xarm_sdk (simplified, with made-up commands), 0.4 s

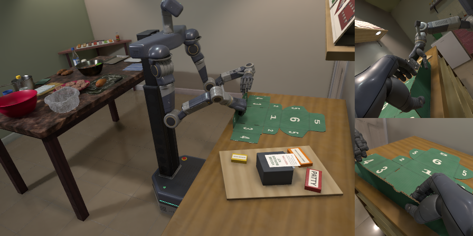R 463 -43 51, -9 50 -86, 94 32 9, 0, tips 20 36 123, 21 48 125, 5 45 123, -11 42 119, -28 49 110. L 436 149 82, 7 -67 -74, -7 74 -67, 50, tips 15 -14 124, 21 -79 125, 4 -80 125, -12 -80 122, -27 -82 109. Base. Camera 780 -1333 752, -44 76 -48, 89 44 -11
right.set_servo_cartesian([462.6, -43.0, 50.6, 174.1, -30.3, 111.8])
right.set_gripper_position(0)
right.move_thumb(19.8, 35.9, 122.9)
right.move_index(21.1, 48.1, 124.6)
right.move_middle(4.8, 44.6, 123.3)
right.move_ring(-11.2, 41.9, 119.2)
right.move_little(-27.7, 49.0, 109.6)
left.set_servo_cartesian([436.0, 149.0, 81.8, -137.7, -0.1, -174.3])
left.set_gripper_position(440)
left.move_thumb(15.1, -14.4, 124.2)
left.move_index(20.8, -78.6, 125.0)
left.move_middle(4.2, -79.5, 124.9)
left.move_ring(-12.4, -79.8, 121.6)
left.move_little(-27.4, -81.9, 109.2)
base.move(0.0, 0.0, 0.0)

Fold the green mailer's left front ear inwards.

right.set_servo_cartesian([461.7, -41.6, 39.6, 175.2, -30.0, 111.3])
right.move_thumb(21.1, 71.4, 103.2)
right.move_index(18.4, 27.7, 113.5)
right.move_middle(5.0, 37.5, 119.4)
right.move_ring(-11.1, 41.7, 119.1)
right.move_little(-27.5, 48.8, 109.6)
left.set_servo_cartesian([473.7, 136.7, 80.9, -137.7, -0.1, -173.0])
left.set_gripper_position(442)
left.move_thumb(15.3, -14.4, 124.2)
left.move_index(20.8, -78.8, 125.0)
left.move_middle(4.2, -79.7, 124.9)
left.move_ring(-12.4, -79.4, 121.6)
left.move_little(-27.3, -81.8, 109.3)
